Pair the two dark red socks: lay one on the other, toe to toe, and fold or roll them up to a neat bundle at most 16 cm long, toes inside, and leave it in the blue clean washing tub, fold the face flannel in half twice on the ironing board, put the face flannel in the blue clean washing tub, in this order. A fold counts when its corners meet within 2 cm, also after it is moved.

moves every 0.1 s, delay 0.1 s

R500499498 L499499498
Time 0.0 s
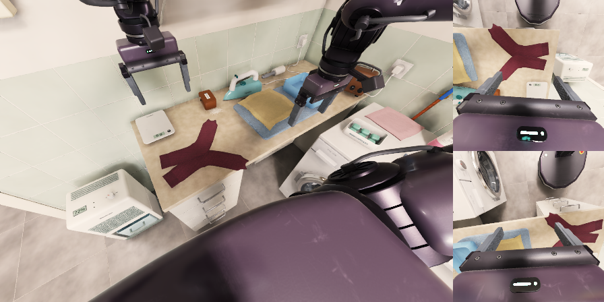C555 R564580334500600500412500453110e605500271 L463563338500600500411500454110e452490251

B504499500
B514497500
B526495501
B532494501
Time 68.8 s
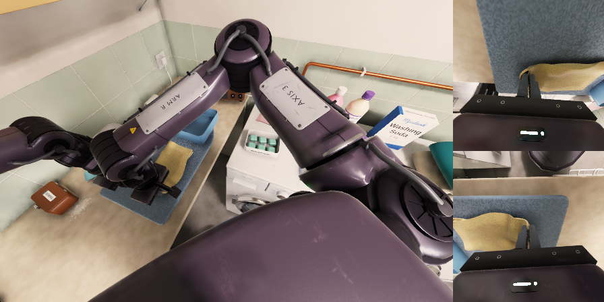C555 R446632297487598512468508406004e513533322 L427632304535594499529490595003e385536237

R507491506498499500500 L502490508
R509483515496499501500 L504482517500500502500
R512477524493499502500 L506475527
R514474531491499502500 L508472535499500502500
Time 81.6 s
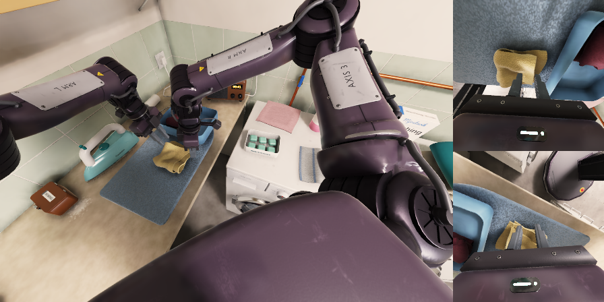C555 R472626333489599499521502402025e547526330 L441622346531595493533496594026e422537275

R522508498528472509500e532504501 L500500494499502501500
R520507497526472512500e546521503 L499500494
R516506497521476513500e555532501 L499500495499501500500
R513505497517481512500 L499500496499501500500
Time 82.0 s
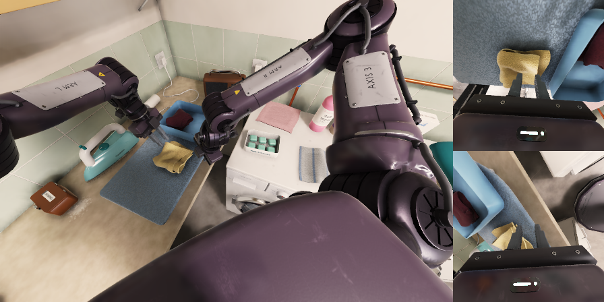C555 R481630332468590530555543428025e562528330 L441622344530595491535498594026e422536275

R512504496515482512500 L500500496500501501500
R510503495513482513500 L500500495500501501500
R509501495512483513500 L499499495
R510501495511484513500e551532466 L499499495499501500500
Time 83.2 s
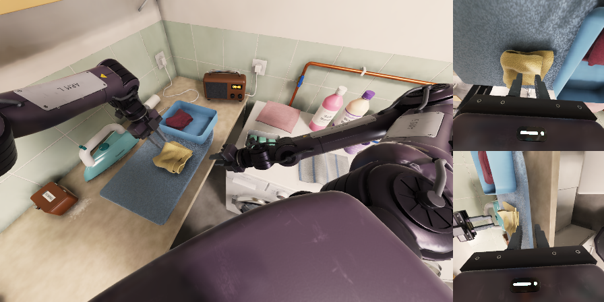C555 R490632330424558531553582478025e608553308 L440623343529595488538500593026e422535275

L500499497
L499499496
L499499496
hold
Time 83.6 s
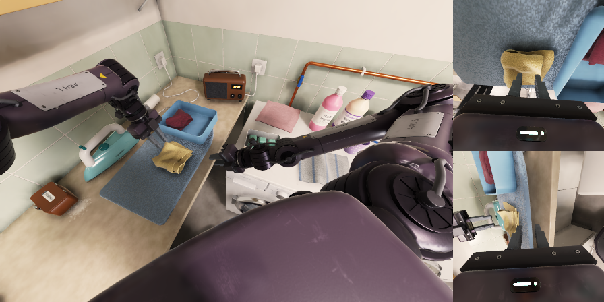C555 R490632330424557531553582478025e608553308 L440623342529595488538500592026e421535274

hold
L500505505500500500508
L501510513
L502515516
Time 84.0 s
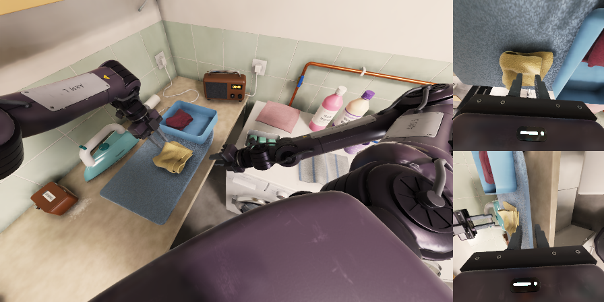C555 R490632330424557531553582478025e608553309 L440625345529595488538500593026e423536276

L501519513
L501520506
L499519500
L499515497
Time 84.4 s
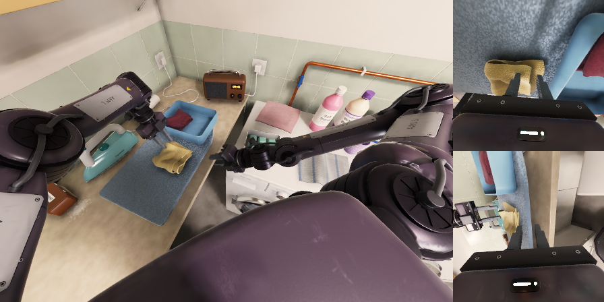C555 R490632329424557531553582478025e608553308 L440634350529595488538500592034e433547280

L499509497
L500504497
hold
hold
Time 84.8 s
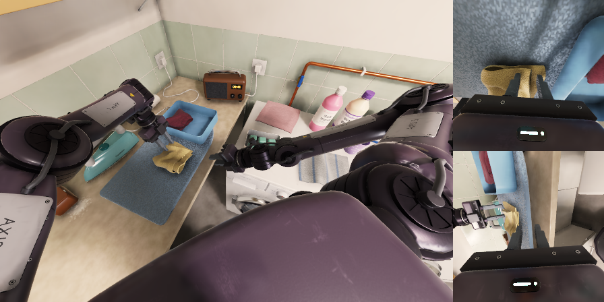C555 R490632329424557531553582478025e608553308 L440637350529595488538500592034e434549280

hold
hold
hold
L499499497
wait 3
L498499494500500500466
L497498491
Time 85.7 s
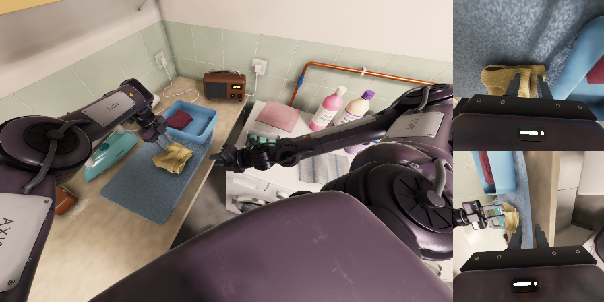C555 R490632329424557531553582478025e608553308 L439637349529595488538500592034e433549280

L496498489
L497498489
L498499492
hold
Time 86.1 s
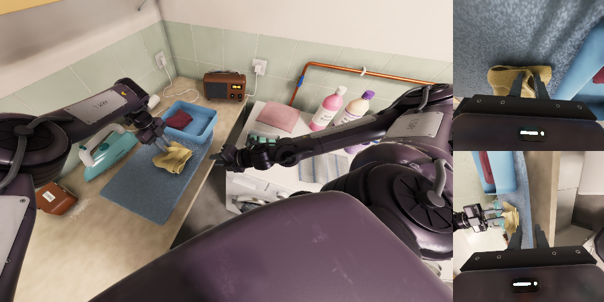C555 R490632330424557531553582478025e608553308 L438636347529595488538500593010e428546279

hold
hold
hold
hold
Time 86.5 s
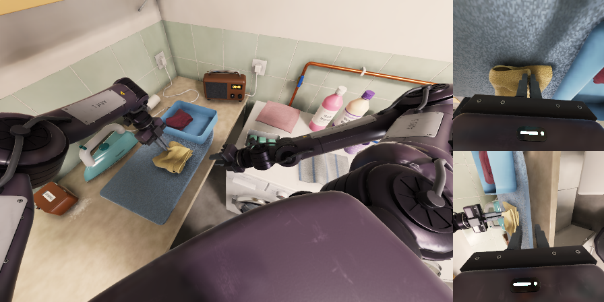C555 R490632330424557531553582478025e608553308 L438636346529595488538500593004e428546279

L502499501
L504498504
L504498505
L504498504501500500500
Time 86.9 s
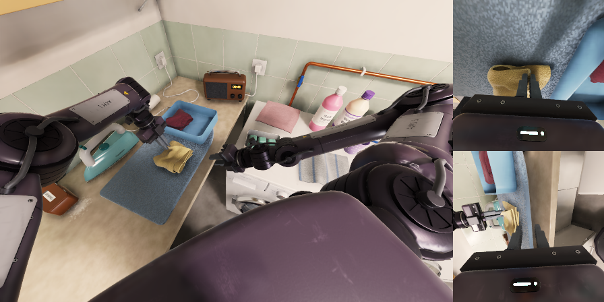C555 R490632330424557531553582478025e608553308 L439636348529595488538500592004e431547280

L502499502
hold
hold
hold
L502500495
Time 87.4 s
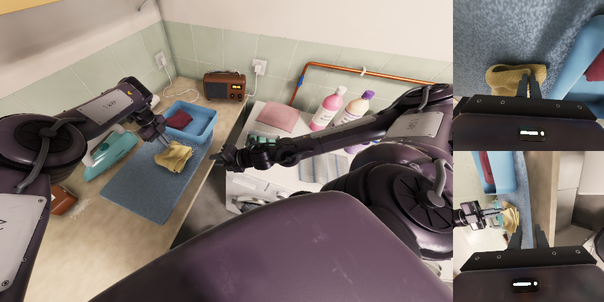C555 R490632330424557531553582478025e608553308 L440635350529595489538500593004e433548280

L504500494
hold
L501500496499500500500
hold
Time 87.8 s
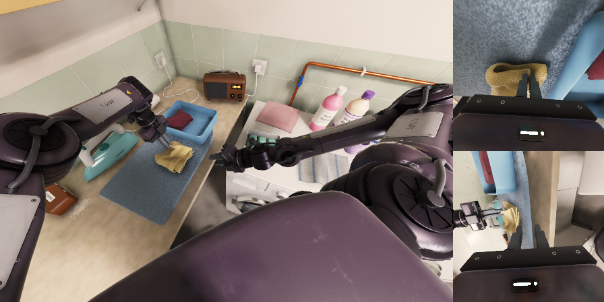C555 R490632330424557531553582478025e608553308 L441635349529595489538500593004e432547280

hold
hold
hold
L500498496500500500524
L500497496
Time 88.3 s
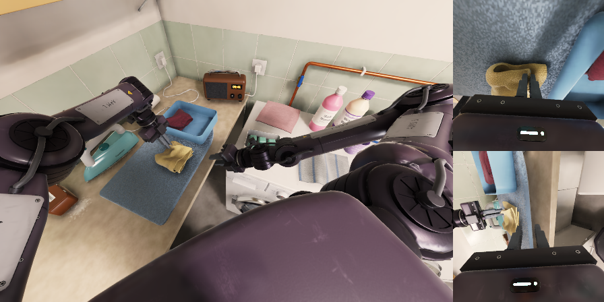C555 R490632330424557531553582478025e608553308 L441636349529595488538500593004e432547280

L500497497
L500496497
L500494497
L499493497
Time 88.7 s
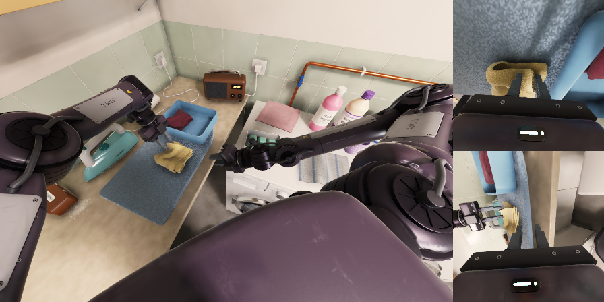C555 R490632329424557531553582478025e608553308 L441634349529595488538500593028e432547280

L499487494
L499481489
L498482485
L498488483
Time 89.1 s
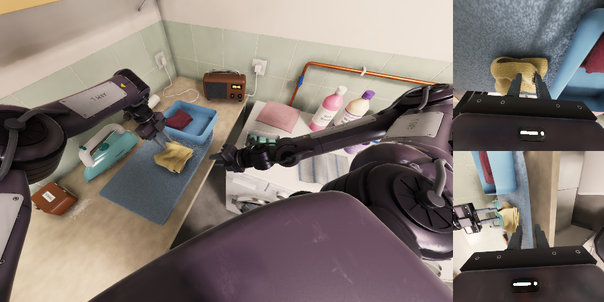C555 R490632329424557531553582478025e608553308 L441628346528595488538500593028e426540277

L499494488
hold
L501499497
hold
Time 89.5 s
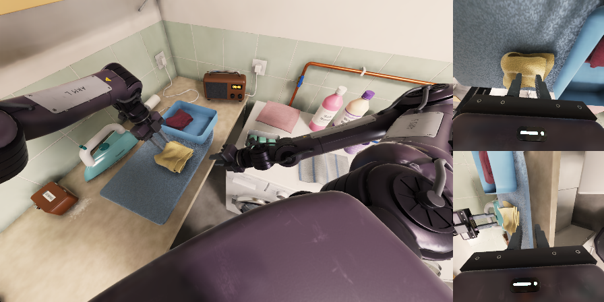C555 R490632330424557531553582478025e608553308 L440626343528595488538500593028e423538276

hold
L499507497500500499508
L500515497
L501522497
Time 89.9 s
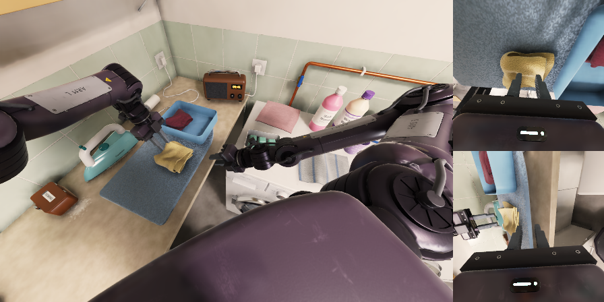C555 R490632330424557531553582478025e608553308 L440627343529595488538500593028e422539276

L501524497
L501519497
L501512497
L502505495
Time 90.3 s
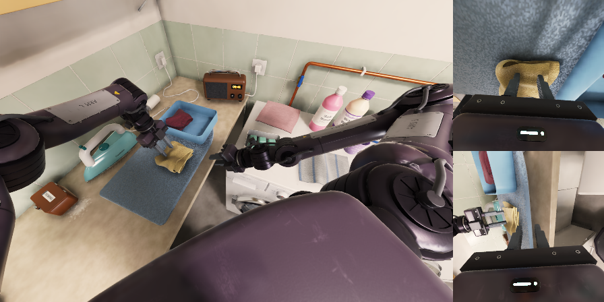C555 R490633330424558531553582478025e608553308 L441637343529595488538500593036e423544277

L505502493
R500500499 L510502488
L515502484
L519502480
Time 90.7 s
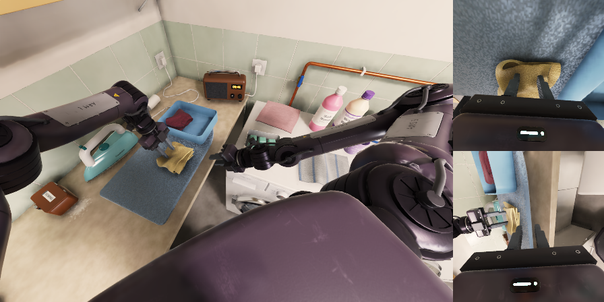C555 R490633330424557531553582478025e608553308 L443638341529595489538500593036e420544275

L521502478
L522502478
L522501478
L520501480
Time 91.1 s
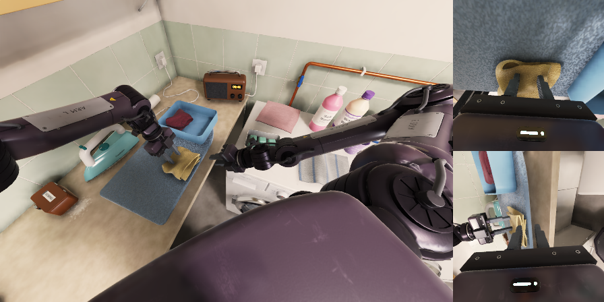C555 R490633330424557531553582478025e608553308 L451638334529595489538499593036e414543272

L517502482
L513502485
L509502489
hold
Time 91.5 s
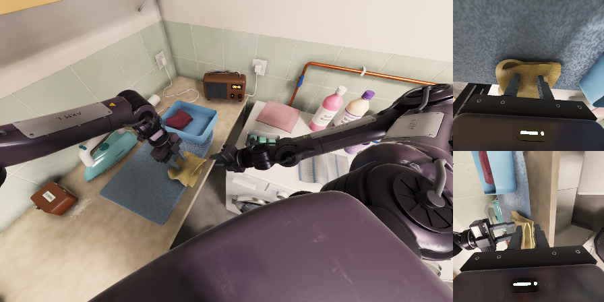C555 R490633330424557531553582478025e608553308 L457637328529595489538500593036e410543270

L503502495
hold
hold
hold
R495502495500500500540
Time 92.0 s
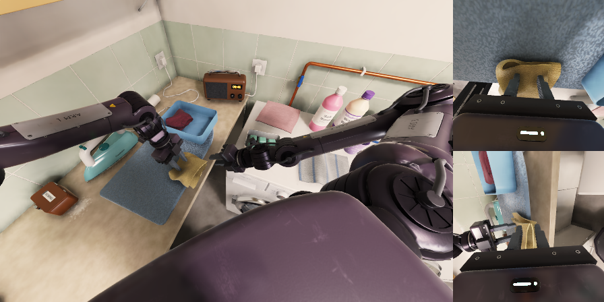C555 R490633330424557531553582478025e608553308 L458637327529595489538500593036e410543270

R491506491500500500540e488505512
R489508490500500500540e486510513
R488508490500500500540e486510513
R487508491501500500540e485512513
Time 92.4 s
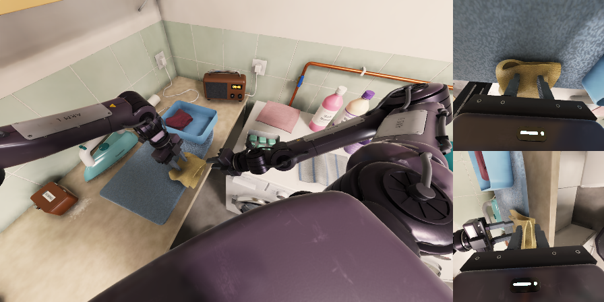C555 R485636326424558530553582478035e603556314 L458637327529595489538500593036e410543270

R487510492501500500539e484512513
R484512496e482515513
R480512500e480515514
R477507504
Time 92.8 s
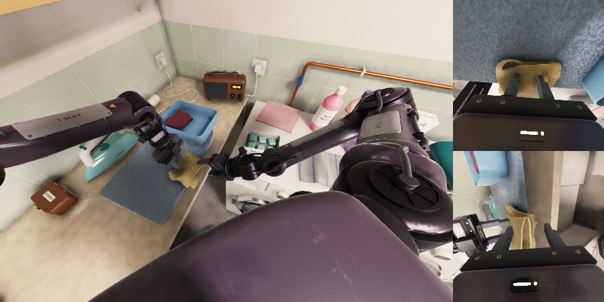C555 R478641325424557531553582478074e596563319 L458637327529595489538500593036e410543270

R476500507
R483491507
R491483505
R497480504
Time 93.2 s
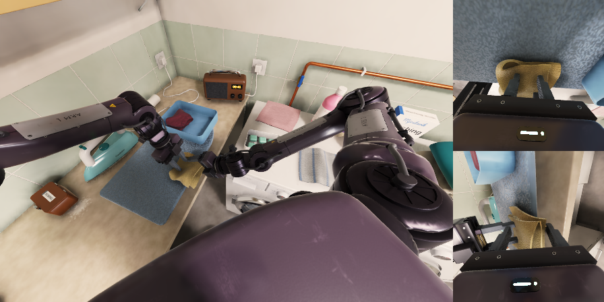C555 R471639328424557531553582478074e590564323 L459637327529595489538500593036e410543270

R499482503
R499490501
hold
R499499499
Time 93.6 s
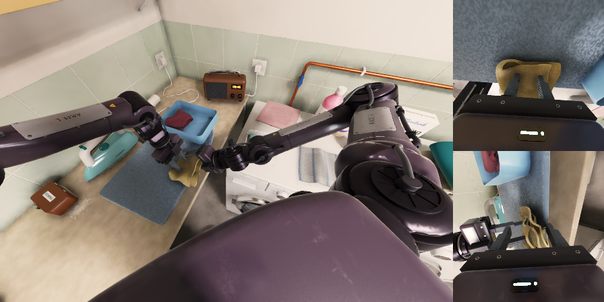C555 R470634330424557531553582478074e592561322 L458637327529595489538500593036e410543270

hold
R500499498500500500460
R502502498500500500460
R504506497500500500460
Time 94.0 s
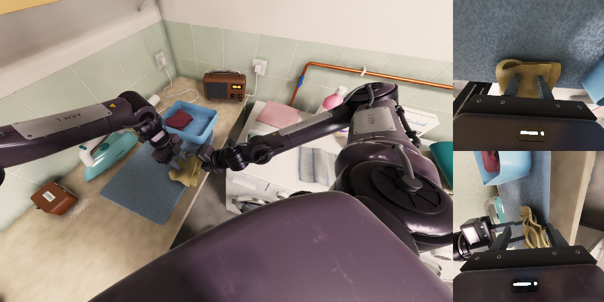C555 R470634329424557531553582478074e592561322 L459637327529595489538500593036e410543270

R505507497
R505507497500500500460
R505508496500500500460
R505508496500500500490
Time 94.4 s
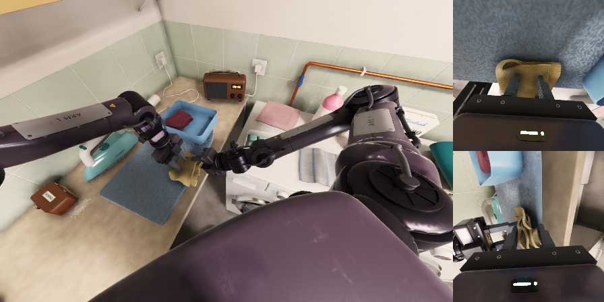C555 R472637329424557531553582478033e593562322 L458637327529595489538500593036e410543270

R504505497501500500490
R502503498500500500492
R501501498500500499492
R501501498500500499492
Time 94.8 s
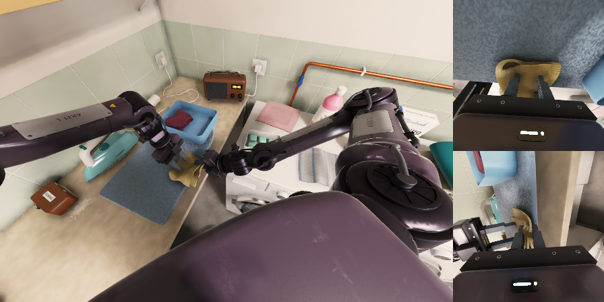C555 R473639328424557531553582478027e593563321 L459637327529595489538500593036e410543270

R500499499500500500490
R500499499500500500490
R500499499500500500490
R500499498500500500490
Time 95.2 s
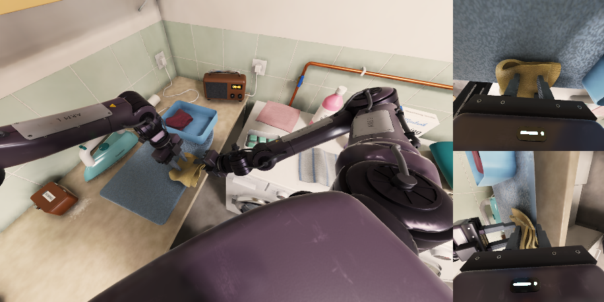C555 R474639328424557531553582478021e593563321 L459637327529595489538500593036e410543270

R500500498500500500490
R500500498500500500490
R500500498500500500490
hold
hold
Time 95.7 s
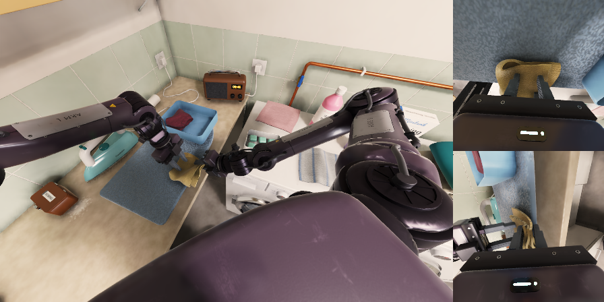C555 R473639328424557531552582478015e593563321 L459637327529595489538500593036e410543270

R501501498500500499493
R501501498500500499493
R500500498500500499493
hold
hold
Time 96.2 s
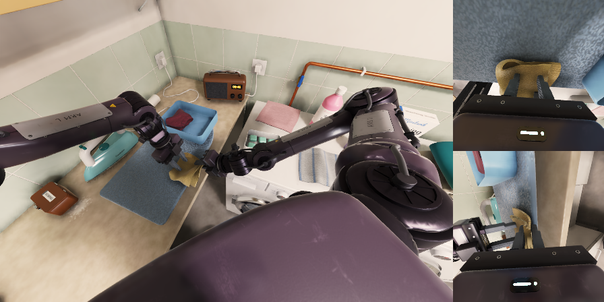C555 R473639328424557531553582478011e593563321 L459637327529595489538500593036e410543270

R501501498500500500495
R501501498500500500495
R502501498500500499495
hold
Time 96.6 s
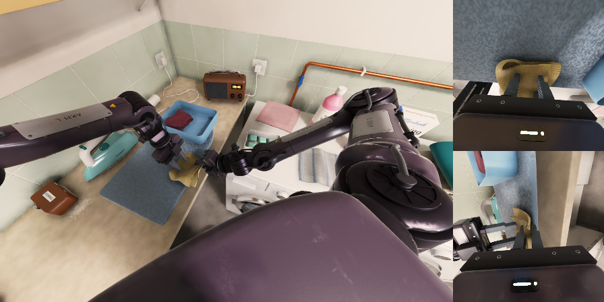C555 R473638328424557531553582479010e593563321 L459637327529595489538500593036e410543270

hold
hold
R501501498499500500500
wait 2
R500500498500500499500 L496489499
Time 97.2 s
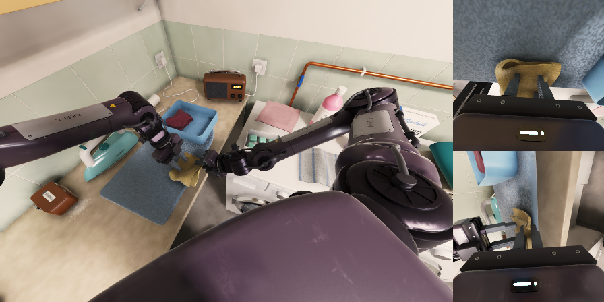C555 R473639328424557531553582479010e593563321 L459637327529595488538500593036e410543270

R499498498 L490476500
R498493499500500498500 L484469494501498501500
R498488499499500497500e497491503 L480468486501495502500
R496482499498500497500e498486504 L478474476501493503500
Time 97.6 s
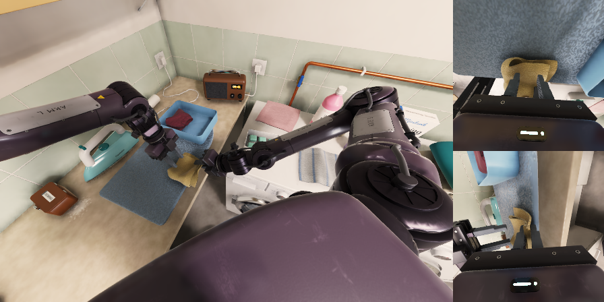C555 R473637328425558531554582479010e593562321 L455629326528595489537500593036e407538266

R495478500498500496500 L478480467502492505500
R495476501498500496500 L478482464502491506500
R496476501498500496500 L478483464501490505500
R495474504498500495500 L477484464500490505500e482484466
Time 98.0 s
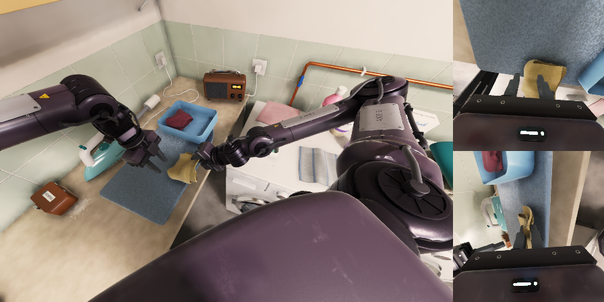C555 R471628329428563529558578477010e593556323 L445619314523597495525499597036e395533253

R493471508498501494500 L476486462500490506500e486480465
R491466515497501492500 L477488462500490506500e487487465
R488462520496500491500 L477491463500491506500e489490466
R486461525496501491500 L478496466500491506500e493489470
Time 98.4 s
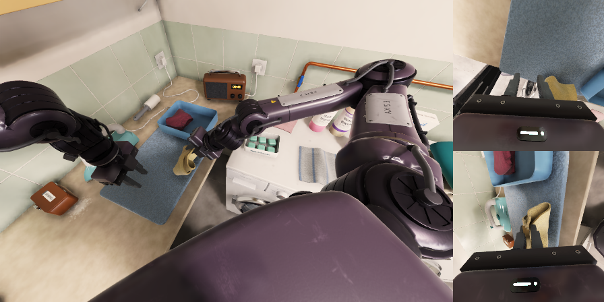C555 R468615334434570527565572475010e587548326 L435613298515599499509499600036e386526236

R486462529496501491500 L481498470500492505500e494494474
R487464532496500491500 L484499473499493504500
R487468535497500491500 L486500475499494504500
R487475540497500492500 L488500479499495504500e497498483
